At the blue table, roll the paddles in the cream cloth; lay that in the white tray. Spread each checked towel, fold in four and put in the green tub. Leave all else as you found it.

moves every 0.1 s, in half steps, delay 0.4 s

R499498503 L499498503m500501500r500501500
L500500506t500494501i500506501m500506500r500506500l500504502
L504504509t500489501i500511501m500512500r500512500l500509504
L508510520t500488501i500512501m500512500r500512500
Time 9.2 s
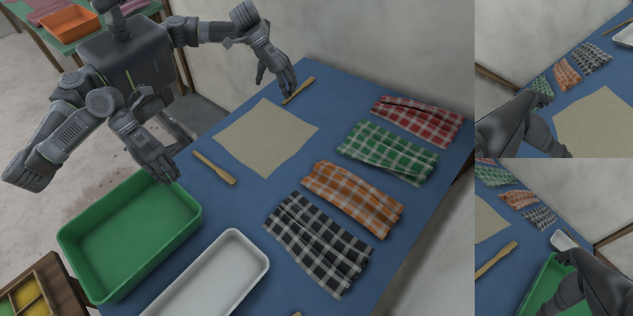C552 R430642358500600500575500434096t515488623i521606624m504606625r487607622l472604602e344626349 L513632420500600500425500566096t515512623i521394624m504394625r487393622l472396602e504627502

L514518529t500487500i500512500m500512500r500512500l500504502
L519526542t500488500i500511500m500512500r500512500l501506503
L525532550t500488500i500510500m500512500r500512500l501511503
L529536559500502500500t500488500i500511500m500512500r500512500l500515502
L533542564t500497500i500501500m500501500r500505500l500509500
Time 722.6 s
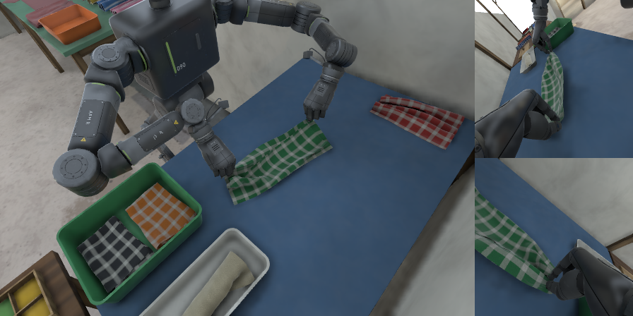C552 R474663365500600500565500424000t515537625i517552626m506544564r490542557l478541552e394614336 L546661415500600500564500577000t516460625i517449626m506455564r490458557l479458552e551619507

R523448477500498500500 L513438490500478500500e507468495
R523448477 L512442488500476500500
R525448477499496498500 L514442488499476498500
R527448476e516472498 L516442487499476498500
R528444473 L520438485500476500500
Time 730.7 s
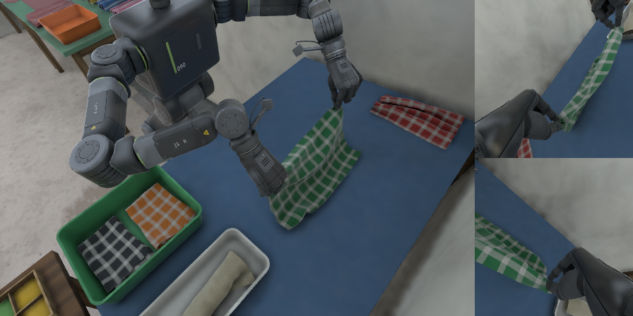C552 R503645338491599507574511434000t515537625i517552626m506544564r490542557l478541552e410606335 L559642405508599493465509593000t516460625i517449626m506455564r490458557l479458552e553609510

R455536538508500508500 L451540544498500496500
R453534539508500508500 L451540544
R455530538506500508500 L452534541497500499500
R458524535506500510500 L453528539497500499500
R459520536508500510500 L455522538
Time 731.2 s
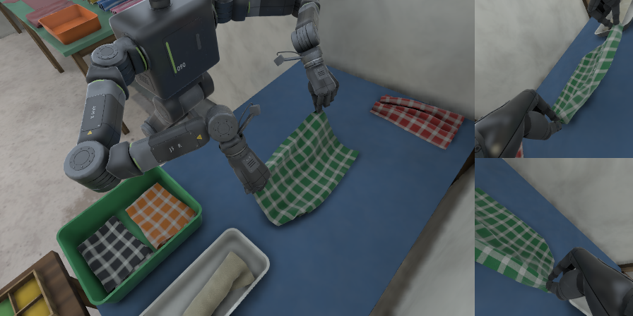C552 R492655347485598513573520435000t515537625i517552626m506544564r490542557l478541552e404609335 L548653415510599491466512593000t516460625i517449626m506455564r490458557l479458552e550612520

R459516536508500510500 L455518538
R458512535508500510500 L456516540
R460512534508500510500 L453514539
R464510532508500510500 L459512536
R467508529508498510500 L463508531
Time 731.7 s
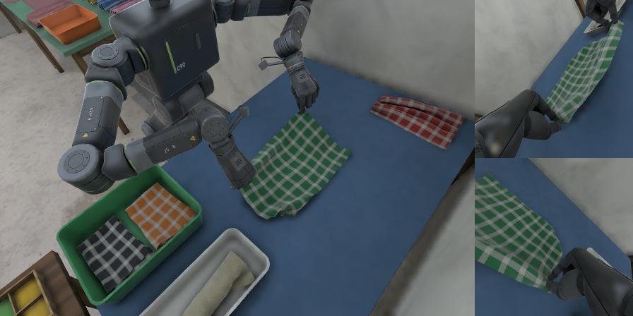C552 R482662356478596519571529436000t515537625i517552626m506544564r490542557l478541552e399612335 L537661424512599489466514593000t516460625i517449626m506455564r490458557l479458552e547615529

R474506521508500508500 L473506524
R482504514 L480504515
L490502508
hold
hold
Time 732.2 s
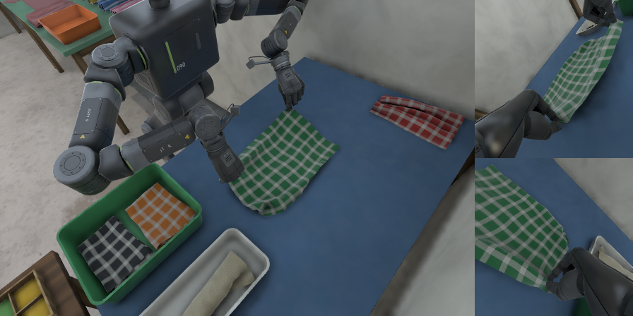C552 R473665364471592525569539439000t515537625i517552626m506544564r490542557l478541552e396613336 L527664433512599489466514593000t516460625i517449626m506455564r490458557l479458552e544616534

hold
hold
hold
L501498497
hold
hold
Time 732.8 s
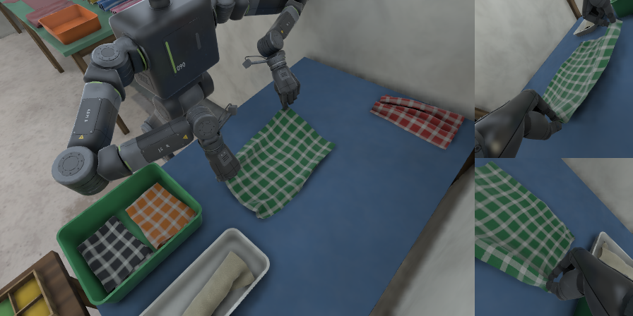C552 R471665365470592527568540439000t515537625i517552626m506544564r490542557l478541552e396613336 L526665435511599490466514593000t516460625i517449626m506455564r490458557l479458552e544616535

hold
R504488498e503488497 L503486497
R507474495497500497500 L508472492
R514454488495500493500 L517448484503500501500
R520438481492500492500 L525430477e519468477
R528424473492500490500 L531414470503500503500
R530420473491500489500 L535410468502500504500
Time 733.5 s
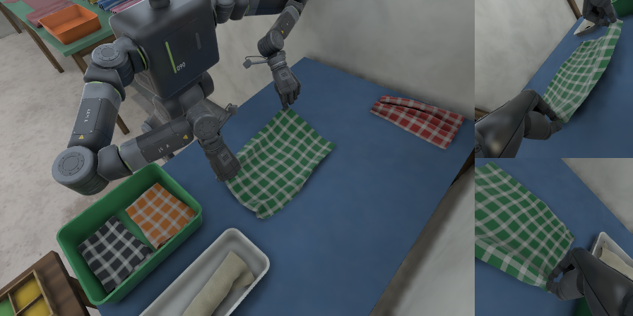C552 R472664365470592527568540439000t515537625i517552626m506544564r490542557l478541552e396611335 L526663434511599490466514593000t516460625i517449626m506455564r490458557l479458552e544615534

R532418472491500489500 L536410468504500505500
R532420472490500491500 L536412468
R535424470492500490500 L537414465503500503500
R535426470492500490500 L539418464502500504500
R536428468492500490500 L541420464504500505500
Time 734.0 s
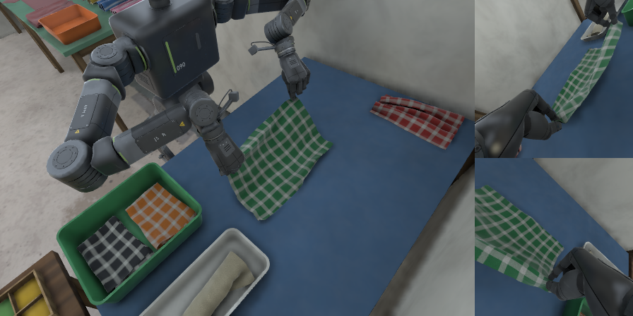C552 R478648360477595521571530437000t515537625i517552626m506544564r490542557l478541552e399605334 L533646428509599492465511593000t516460625i517449626m506455564r490458557l479458552e549607527

R538426467492500490500 L542420461e515464446
R541428464492500490500e527466502 L546422459503500503500
R541434464492500490500e525466503 L548430459503500503500
R543444463492500490500 L548440459502500504500
R541456464492500490500 L546452459502500504500
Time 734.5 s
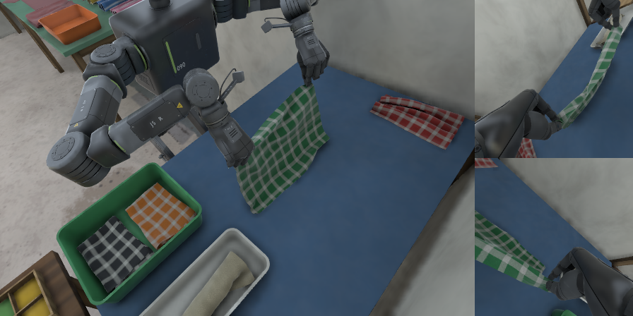C552 R487630351485598513573520435000t515537625i517552626m506544564r490542557l478541552e405598334 L543626419506600495465506594000t516460625i517449626m506455564r490458557l479458552e553600516

R541470464492500492500 L546468459
R543478463492500492500 L548476459503498501500
R543484463492500492500 L548482459503498501500
R543486463492500492500 L548484459503500501500
R541488464494500492500 L546486459
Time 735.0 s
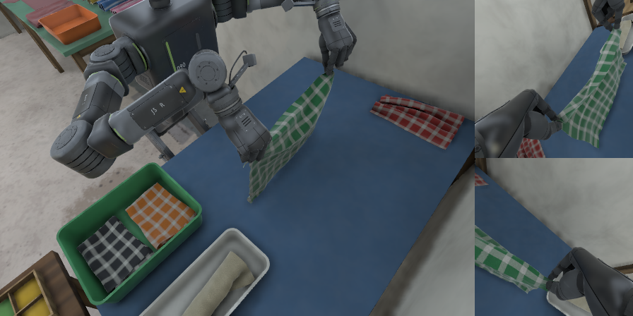C552 R498617342492599507574511434000t515537625i517552626m506544564r490542557l478541552e412592335 L554611408502600497465503594000t516460625i517449626m506455564r490458557l479458552e554594503

R540490466494500492500 L544490460500500500500
R538492467495500493500 L541490464
R537494469 L538494467500500500500
R532498472 L535496470
R531500474 L533500471
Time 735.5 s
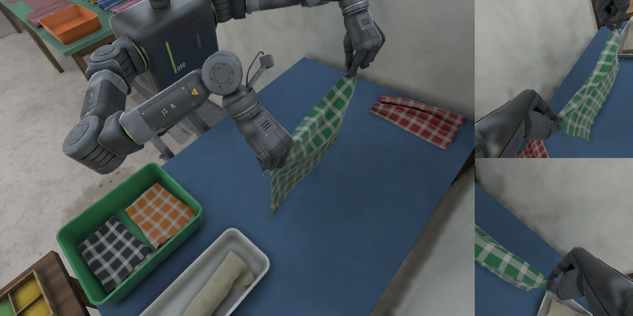C552 R509614332498600502575503434000t515537625i517552626m506544564r490542557l478541552e418592336 L566608398501600500465500594000t516460625i517449626m506455564r490458557l479458552e554592491

R530502473e528492510 L532502474
R531502474 L532502474
R528504473 L531504474
R528504478 L527504476
R524504479 L524504479
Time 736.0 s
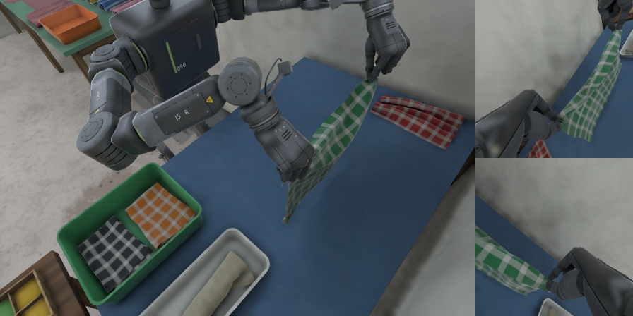C552 R518613324499600500575501434000t515537625i517552626m506544564r490542557l478541552e425591338 L576607389500600500465500594000t516460625i517449626m506455564r490458557l479458552e552590481

R519502483 L520504481
R512502488 L514502488
R508500492 L508500492
R503500497
R500498500 L500498500
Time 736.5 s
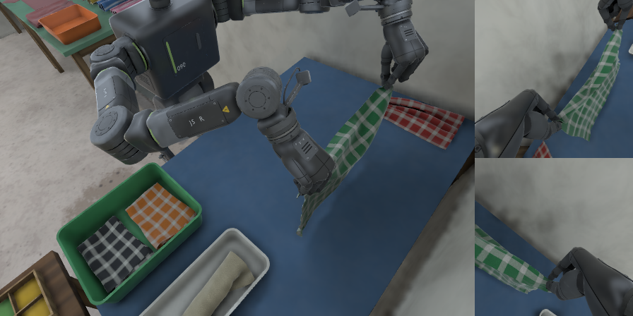C552 R525615318500600500575501434000t515537625i517552626m506544564r490542557l478541552e432590341 L583609383500600500465500594000t516460625i517449626m506455564r490458557l479458552e550589473

hold
hold
hold
hold
hold
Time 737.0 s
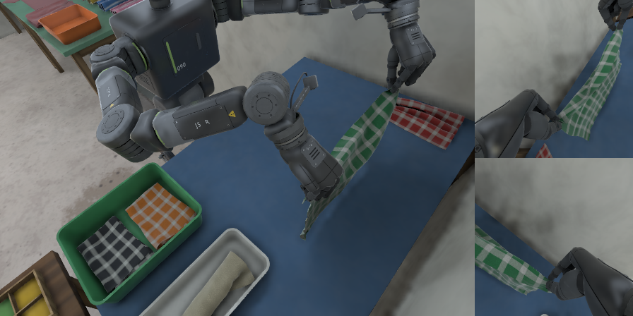C552 R527616316500600500575500434000t515537625i517552626m506544564r490542557l478541552e433590341 L585609381500600500465500594000t516460625i517449626m506455564r490458557l479458552e549589472

L495496504
hold
hold
hold
hold
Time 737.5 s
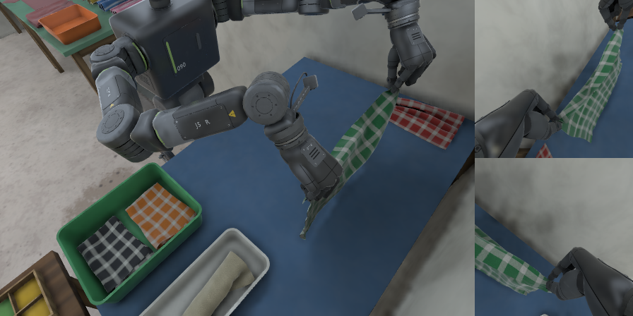C552 R527616316500600500575500434000t515537625i517552626m506544564r490542557l478541552e433590341 L585609381500600500465500594000t516460625i517449626m506455564r490458557l479458552e549589472

hold
hold
hold
hold
hold
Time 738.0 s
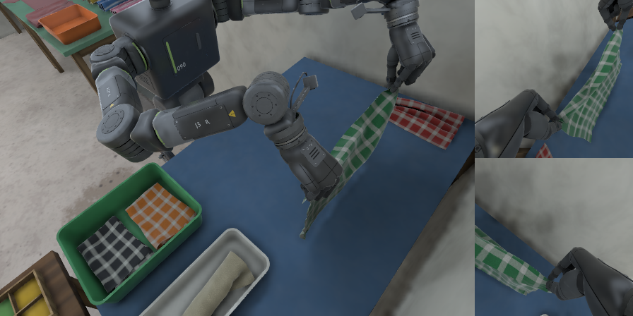C552 R527616316500600500575500434000t515537625i517552626m506544564r490542557l478541552e433590341 L585609382500600500465500594000t516460625i517449626m506455564r490458557l479458552e550589472

hold
hold
hold
hold
R512498488 L511502491
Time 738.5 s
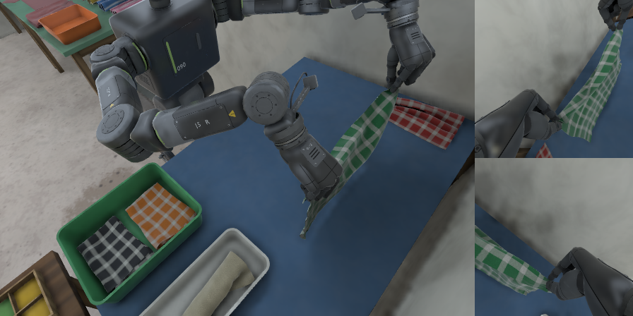C552 R527616316500600500575500434000t515537625i517552626m506544564r490542557l478541552e433590341 L584609382500600500465500594000t516460625i517449626m506455564r490458557l479458552e550589472

R526500479 L526508479
R533504471 L533514471
R528506478 L527518476
R495510504 L495518504e506508508
R462512533 L462520533e528522562
R433518553 L438522558e536536593
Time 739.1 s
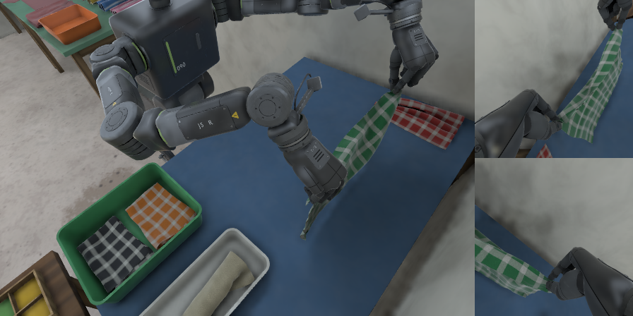C552 R530616314500600500575501434000t515537625i517552626m506544564r490542557l478541552e438590344 L588610379500600500465500594000t516460625i517449626m506455564r490458557l479458552e547588466

R422522567e417522463 L421524570e530540598
R414530575 L413530577497500499500e524540605
R409538579 L407536579497500497500e516536608
R411544578504500505500 L409542579497500497500
R417556571508500508500 L412552575497500499500
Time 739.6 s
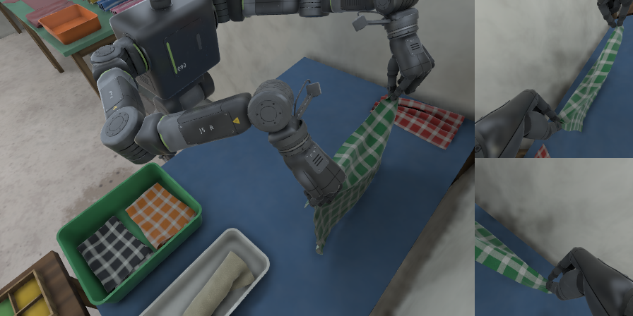C552 R525620318500600500575500434000t515537625i517552626m506544564r490542557l478541552e428594339 L583616384501600500465501594000t516460625i517449626m506455564r490458557l479458552e552594480

R425566564511500511500 L417564571497500499500
R429578559512500512500 L422574567497500497500
R433578558512500514500 L425578564497500497500
R435580557513500516500 L427582565496500495500
R436574555513500516500e470522500 L426580563496500495500e481526569
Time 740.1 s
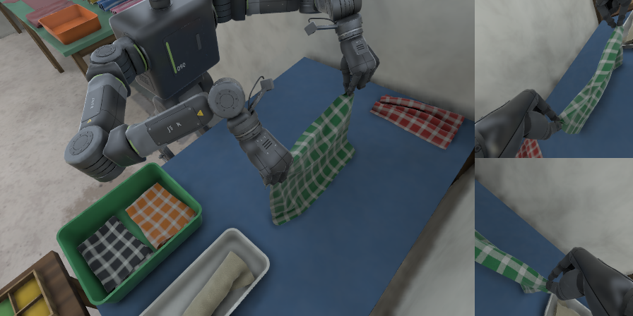C552 R504630336498600502575503434000t515537625i517552626m506544564r490542557l478541552e410600335 L562627402504600497465504594000t516460625i517449626m506455564r490458557l479458552e554603504

R439572551513500516500 L428578562496500495500e478522563
R441566550513500516500 L431576559497500497500
R444562547515500515500 L435572557497500497500
R449552545515500515500 L440564553
R457542537512500514500 L447548546499500498500
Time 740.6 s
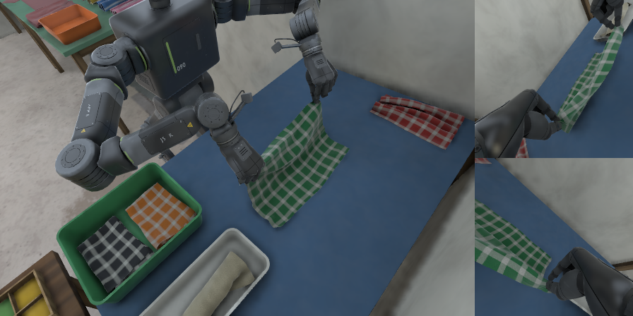C552 R488650351486598512573518435000t515537625i517552626m506544564r490542557l478541552e401607334 L544646418508599493465509593000t516460625i517449626m506455564r490458557l479458552e550610522

R463534531510500513500 L458536535
R473524520509500511500 L471524523
R484514513508500508500 L483516516
R493504505504500505500 L492508508
hold
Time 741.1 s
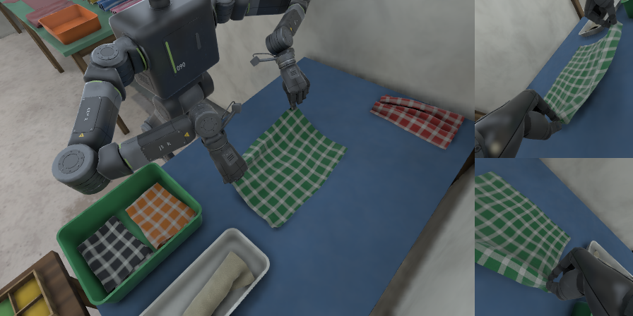C552 R476663362474594523570534438000t515537625i517552626m506544564r490542557l478541552e397612335 L530662430510599491465512593000t516460625i517449626m506455564r490458557l479458552e545615532

R500498500
hold
hold
hold
hold
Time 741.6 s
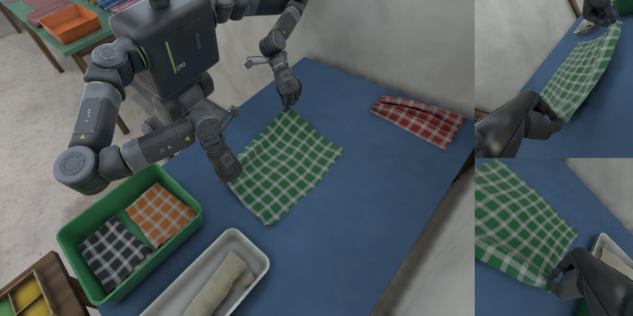C552 R473666364470591527568540439000t515537625i517552626m506544564r490542557l478541552e397613335 L527665433510599491465512593000t516460625i517449626m506455564r490458557l479458552e544616533

L501498497
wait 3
R495506504503500503500 L497508503
R492516508507500506500 L494520507
R489524509508500508500 L492532508501500502500
R489528509505500507500 L490534508
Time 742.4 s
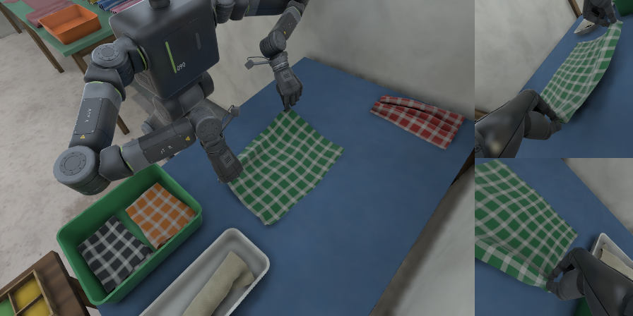C552 R473666364470591527568540439000t515537625i517552626m506544564r490542557l478541552e397613335 L527665433510599491465512593000t516460625i517449626m506455564r490458557l479458552e545616533

R490524506 L492532506
R492522506 L492526506
R495516504 L495520504
R497516503498500496500 L497516503
R498512501495500493500 L498514501
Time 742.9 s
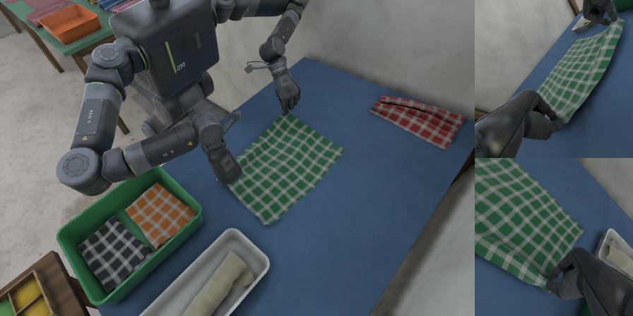C552 R471671366465589530566546441000t515537625i517552626m506544564r490542557l478541552e397615336 L526672434509599491465511593000t516460625i517449626m506455564r490458557l479458552e543619534

R498512501492500490500 L498512501
R500510500488500488500 L500510500
R500510500488500486500 L500508500
R500506500490500487500 L500506500
R500504500492500490500
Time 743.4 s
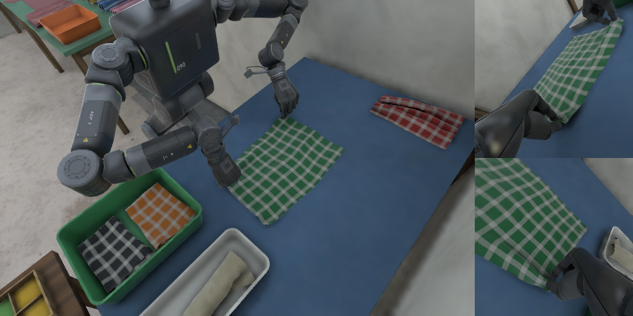C552 R470675366469591528568542440000t515537625i517552626m506544564r490542557l478541552e395617337 L525676435509599491465511593000t516460625i517449626m506455564r490458557l479458552e542621534

hold
L500500500
hold
hold
hold
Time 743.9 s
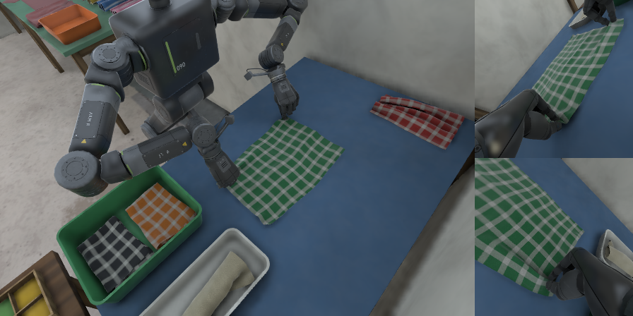C552 R471677366477595520571531437000t515537625i517552626m506544564r490542557l478541552e393618337 L525678435509599491465511593000t516460625i517449626m506455564r490458557l479458552e542621534

hold
hold
R499500498
hold
R499500498
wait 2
R500498500499500498500t501507498i501493498m500500501r500500501 L498498501503500501500t500493497i500505498m500500501
R500498500497500497500t500496499i499505500m500499504r500499504l500500502 Lt500504499i499493500m500501504r500501504l501502502
R498498501496500495500t500485499i498518500m500499508l501498505 Lt500516500i498480501m500502508l500501504
R496498502495500493500t500482500i498524501m500499508r500499507l500499503 L500498500t500520500i498477501m500501508r500501507l500501504
R497498503495500493500i499522499 L500496500501500502500i499482500m500500502
R497498503495500493500i500509499r500499503l500500502e495494498 Lm500500502r500501503l500500502
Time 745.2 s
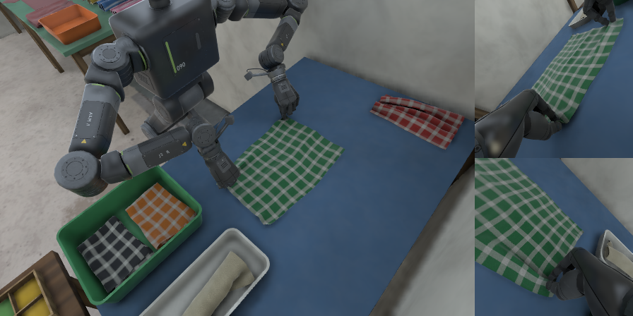C552 R471677366478595520571530436000t515536625i517552626m506544566r490542559l478541553e392618337 L525678435509599492465510593000t515462625i517448626m506456566r490458558l479459553e542621534

R498496501496500495500r500500501 L500494500m500500502r500500502l500500502e505492496
R498494501496500495500 L500494500501500502500
R498492501496500495500l500500501 L500492500m500499501
R498494501496500495500 L500494500503498501500l500501501
R498492501495500493500l501500501 L500490500
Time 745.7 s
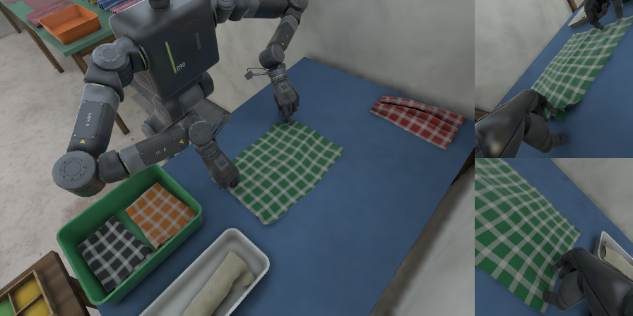C552 R470677366482597516572524435026t515519625i515576626m506543574r490540565l478540558e391618337 L525677435508599493465509593026t515482625i515425626m506457574r490460566l478460558e543621534

R499488503495500493500 L499486498501496502500
R500478500492500492500 L501478497502494504500
R503468497492500492500l500499501 L504468494504490505500
R505462496492500492500 L506462493505488507500
R505466496495500493500 L506466493505488507500
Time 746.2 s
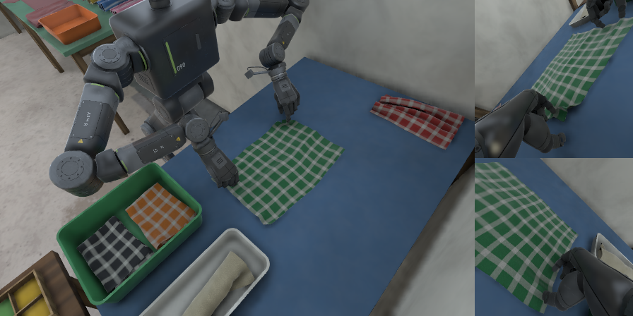C552 R470675366487598512574518435026t515518625i515575626m506543574r490540566l479540559e389618337 L525675435507600494464508593027t515482625i515424626m506456575r490460566l478461559e544620533

R503480497 L505478496
L501490497501496502500
R500498500
hold
hold
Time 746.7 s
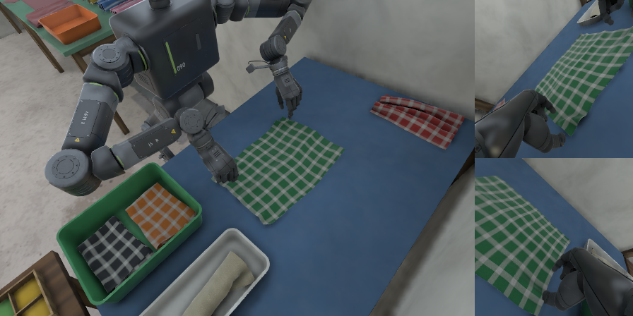C552 R471668365492599507574510434026t515518625i515575626m506543574r490540566l479539560e389616337 L526668433503600498456503590027t515482625i515424626m506456575r490460566l478461559e546618530

R505496496497500499500 L506496493500496500500
R509494490497500497500 L514494481501490502500
R517490482496502495500 L526492468503482503500
R523490477495504493500 L533490458503478503500
R527490476495504493500 L535490453503476503500
R526494474495504493500 L537492452501476502500
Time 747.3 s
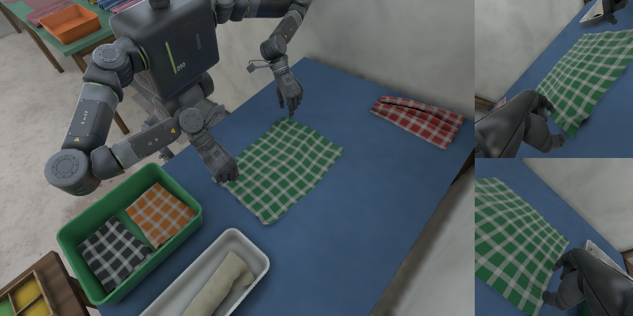C552 R472668364493600506574509434026t515518625i515575626m506543574r490540566l479539560e389616337 L527668432502600498453503588027t515482625i515424626m506456575r490460566l478461559e546619528

R523498477496504495500 L536500455500478500500e508510447
R521506478497506497500 L533506458500480500500e506506452
R521512478497506497500 L533512458500482500500
R521516478497506497500 L531516459500484500500
R519514483497506497500 L525514466499488498500
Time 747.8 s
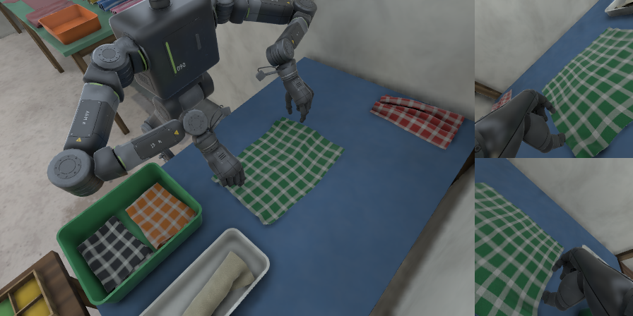C552 R478667358498600503572503431026t515518625i515575626m506543574r490540566l479539560e391616336 L536667421500600500437500578027t515482625i515424626m506456575r490460566l478461559e549622515

R512510488 L516510476499492498500
R504506494
L502500499500498500500
hold
hold
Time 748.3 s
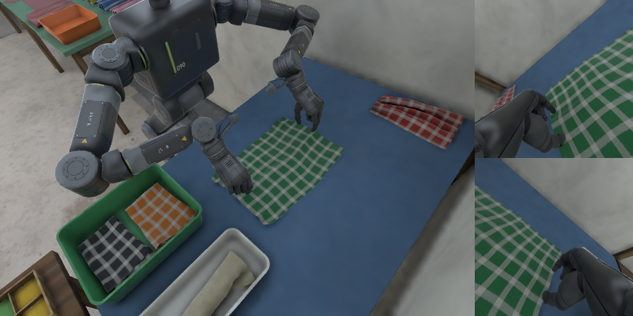C552 R483670353500600500569500428026t515518625i515575626m506543574r490540566l479539560e394618337 L542670412500600500428500570027t515482625i515424626m506456575r490460566l478461559e549625505

hold
L498498501
hold
R499496503
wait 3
R497504503499500498500 L502504504499500498500
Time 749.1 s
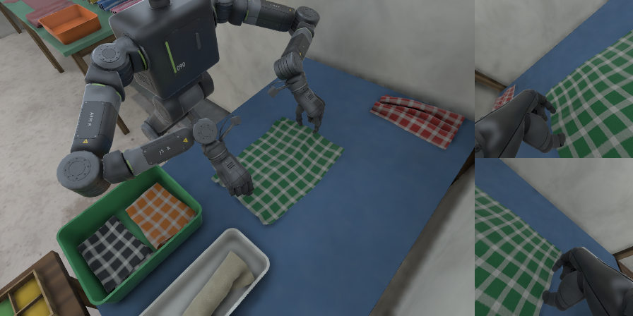C552 R483670353500600500569500428026t515518625i515575626m506543574r490540566l479539560e394618337 L543670411500600500428500569027t515482625i515424626m506456575r490460566l478461559e549625504

R496510506 L502510506
R495520509497500499500 L504520509499502498500
R496524510497500499500 L505526511497502499500
R496528510 L505528511497502499500
R495526509499500498500e499508503 L504526509497502499500
R495522504 L502522506
R498518501 L499518503
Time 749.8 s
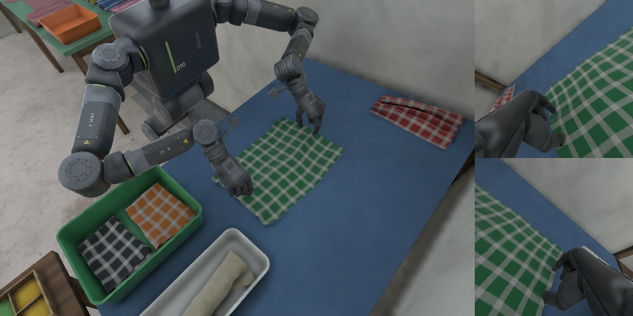C552 R483674354501600499569499428026t515518625i515575626m506543574r490540566l479539560e394620337 L543674413501600500428501570027t515482625i515424626m506456575r490460566l478461559e548626506

R498512501 L499512503
R501508502 L498508501
hold
hold
R498504501
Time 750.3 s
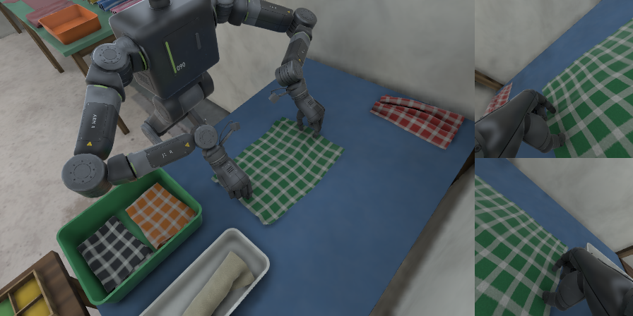C552 R483679355501600499569498428026t515518625i515575626m506543574r490540566l479539560e394622338 L544679414501600498429502570027t515482625i515424626m506456575r490460566l478461559e547628509

hold
Rt501500500
Lt501500499
hold
Rt501505500i500494500 Lt500495500i499507500
Lt500496501
R500502500i500494500 Li500507499
Rt501505500i500494500 Lt500495500i500508499
Ri500494500 Lt500495500i500507500
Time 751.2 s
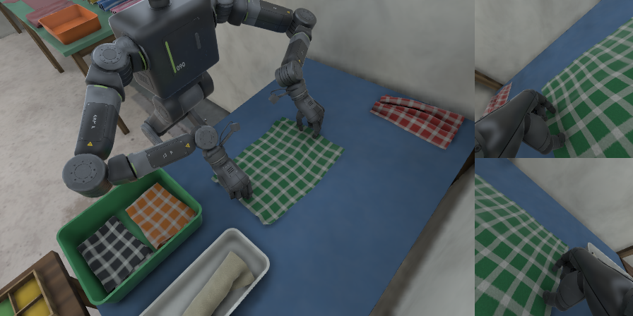C552 R482679355501600499569498428024t514519624i515574626m506543574r490540566l479539560e394622338 L544679414501600498429502570026t515481624i515425626m506456575r490460566l478461559e547628509

Rt500505500i500494500 Lt500494500
Rt500506500i500493500 Lt501494500i501506500
Rt500506500i500493500 Lt501494500i501507500
Rt500506500i500493500 Lt501493500i501507500
Rt500506500i501493500 Lt501493500i501507500
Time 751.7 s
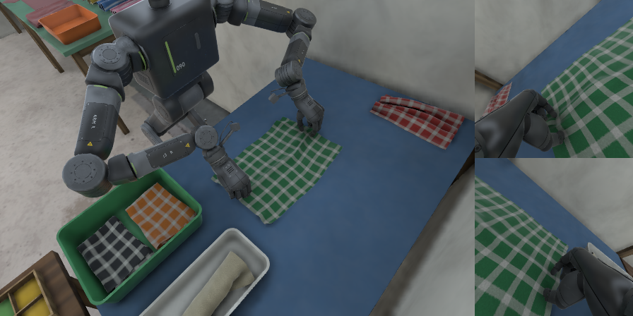C552 R482679355501600499569498428015t515524625i516564626m506543574r490540566l479539560e394622338 L544679414501600499429502570016t514477625i515436626m506456575r490460566l478461559e547628509

Rt500507499i501492499 Lt500493499i501507499
Rt500508499i501492498 Lt500492499i501507498
Ri501493498 Li501506499
Rt501505500 Lt500494500
Rt501506500 Lt500494500
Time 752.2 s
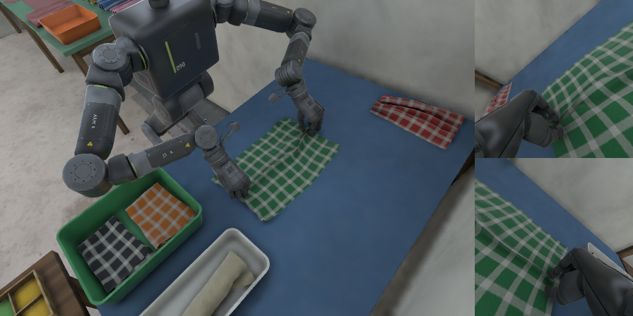C552 R483679355501600499569498428003t514531625i516554626m506543574r490540566l479539560e394622338 L544679414501600498429502570004t515470625i516446626m506456575r490460566l478461559e547628509

Rt501507499 Lt500493499i500503499
Rt501505499i501497499 Lt500492499
Rt501508497i501493497m500500498r500500498l500501498 Lt501493498m500500499r500500499
Rt501509497i501492497m500500497r500500497l501500497 Lt501489496i501508497m500500497r500500497l501499498
Rm500500497r500500497l501500497
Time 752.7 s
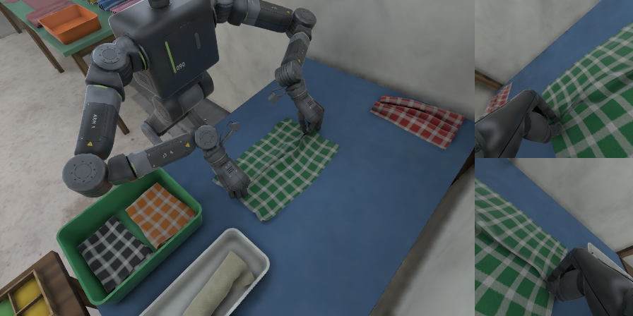C552 R482679355502600499569498428000t515537625i517548625m506543574r490540566l479539560e394622338 L544679414501600498429502570000t514464625i517449625m506456575r490460566l478461559e547628509

Rm500500497r500500497l501500497 Lm500500497r500500497l501499497
Rm500500497r500500497 Lm500500497r500500497
Rm500500497r500500497l500500498 Lm500500497l500500498
Rm500500497r500501497l500500498 Lt502489497m500500497r500500497l500500498
Rm500500497l500501498 Lm500500497l500500498
Rm500501498 Lm500500497r499499497l500500498
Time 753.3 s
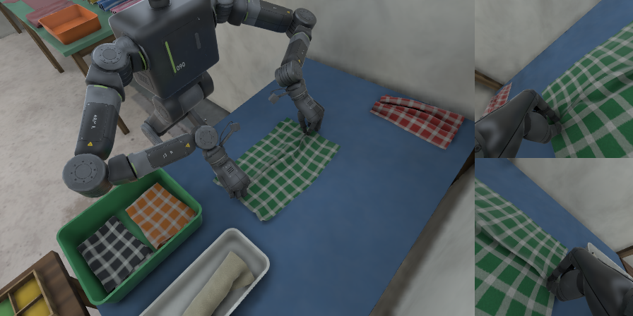C552 R483679355502600499569498428000t514537624i517547624m506543569r490540561l479539555e394622338 L544679414501600498429502570000t514464625i517449625m506456570r490460562l479460556e547628509

Rm500501498r499501499l500501499 Lm500500497l500499498
Rl500501499 Lm500499498
Rr500501499 Lr500499499
hold
hold
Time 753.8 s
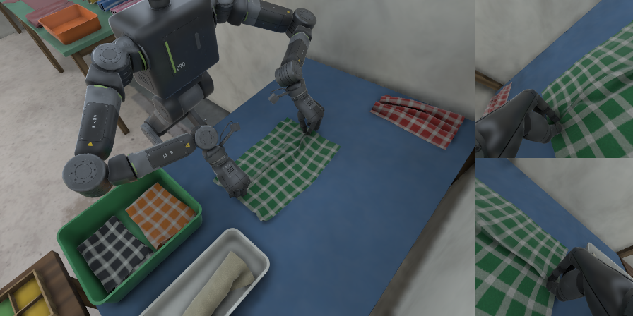C552 R483679355502600499569498428000t514537624i517547624m506544565r490541558l479541553e394622338 L544679414501600498429502570000t514464625i517449625m506456565r490459558l478459553e547628509

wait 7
R497496499 L501498502
R498488501 L499490503
R498476501 L497478503
R499466503501498502500 L495466504503500501500
R496462502 L495462504
R495462504 L495462504e509478496
R497470503 L495468504
R497478503501498502500t501507498i500497499 L495476504501500502500r500499500
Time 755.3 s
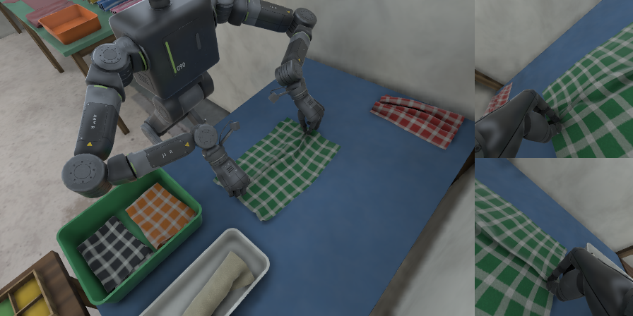C552 R482677355501600499569498428000t514537624i517547624m506544564r490542557l478541552e394621338 L544677414501600499429502570000t514463625i517449625m506455564r490458558l478459552e548627509

Rm500500501r500500501l500500501
hold
R498498501t501505499i500498499m500500502r500500501
Rm500500502r500500501l501499501
Rt501504499i500499500m500500502r500499502l501499502
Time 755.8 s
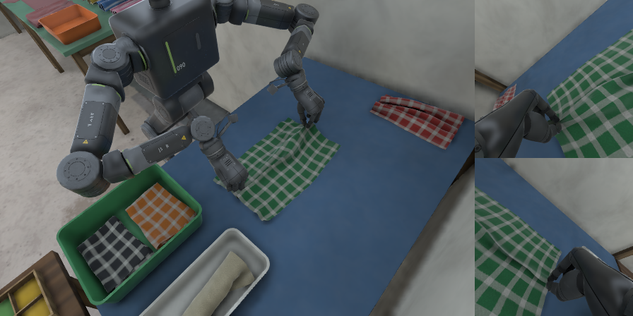C552 R482670356500600499570500429000t514537624i517548625m506544564r490542557l478541552e394618337 L543670415500600500429500570000t514463625i517449625m506455564r490458557l478459552e549624508

Ri500501500m500500503r500499503
Rt501504498l500500502
Rm500500502r500500502l500500502
hold
Rt501505499i501500500l501500500
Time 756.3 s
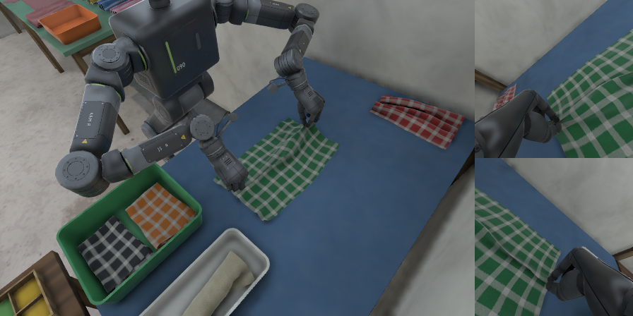C552 R482670356500600500570500429000t514537625i517548625m506544568r490541560l479540555e394618337 L543670415500600500429500570000t514463625i517449625m506455564r490457558l478459552e549624508

Rt501501499i500505501
R500498500500502500500t501488501i498522504m500499502r500499502l500499501
Rt500476500i497530502m500499504r500499503l500499503
R502498499499502498500t500476500i498532500m500500504
R503500501t500485499i499519497r500500502
R503500501499502498500l500500501
R502500499t500499500
